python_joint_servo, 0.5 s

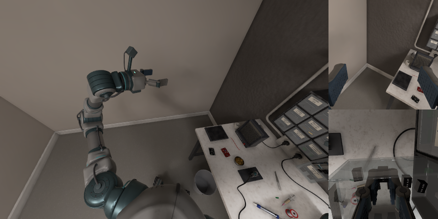R joints 69 63 -36 48 -115 98 -55, 506 -682 258, 20 3 -98, 51 -85 8, 15. L joints 88 53 -25 125 -102 83 40, 439 193 644, 82 -51 -26, -51 -86 7, 96. Torso joints 406. Base. Camera 70 25 906, 60 24 -76, 36 -93 0
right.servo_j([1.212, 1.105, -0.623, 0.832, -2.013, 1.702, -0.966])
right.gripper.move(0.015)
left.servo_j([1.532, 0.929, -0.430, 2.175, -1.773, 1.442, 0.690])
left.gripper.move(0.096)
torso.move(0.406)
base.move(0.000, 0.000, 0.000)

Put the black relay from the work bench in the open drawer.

right.servo_j([1.205, 1.090, -0.630, 0.798, -2.014, 1.686, -0.977])
right.gripper.move(0.012)
